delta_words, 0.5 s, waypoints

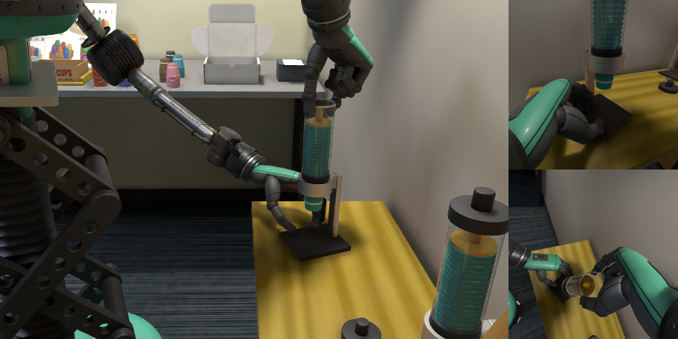R 108 207 729, -20 97 -10, 72 22 66, 25, tips 16 19 125, 16 75 125, 7 45 63, -10 42 56, -22 42 51. L 86 431 752, 24 71 -66, -95 31 -2, 27, tips 18 -32 122, 21 -74 126, 4 -74 125, -9 -77 120, -27 -78 109. Camera 456, 1 39 92, 100 -1 0

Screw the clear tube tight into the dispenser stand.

R right 3 down 3 cw 64 tipleft 1 close 15t504538487i504464487m500500500r499500500l501499501 L left 3 down 17 tipleft 2 open 13t497513503i500500500m500500500r497501502l500500500
